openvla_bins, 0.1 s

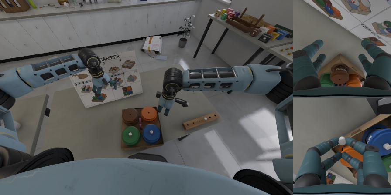R 95 63 540, 1 56 83, -44 75 -50, 9, tips 19 -12 130, 19 13 131, -19 5 128, -19 -7 128. L -236 -38 600, 0 55 83, 63 -64 43, 79, tips 19 48 131, 19 -47 131, -19 -48 131, -19 48 131. Base. Head 6 56. Camera 630, 0 -55 -83

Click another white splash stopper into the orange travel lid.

111 125 126 129 131 132 0 128 128 128 128 128 128 128 128 128 128 128 128 128 128 128 128 128 128 180 128 128 128 128 128 128 128 128 128 128 128 128 128 128 128 128 128
